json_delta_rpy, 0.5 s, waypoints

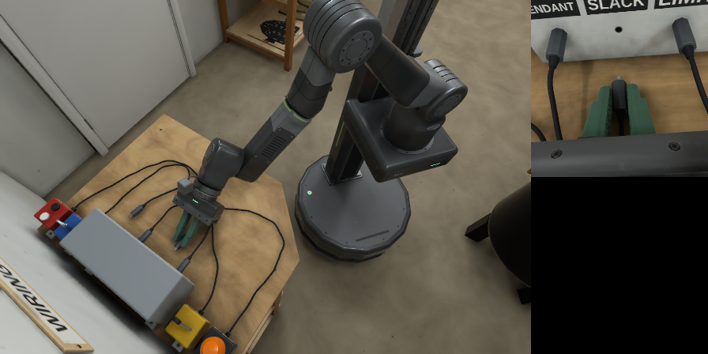R 225 -722 16, 54 -64 -54, -77 -64 0, 15. Base. Camera 508 -586 733, -47 13 -87, 28 96 -1

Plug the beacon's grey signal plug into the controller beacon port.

{"arm": {"position": {"x": -4.8, "y": 1.4, "z": 30.0}, "grip": 0.00}, "base": {"forward": 0.2, "left": -0.5, "turn_left": 0.1}}
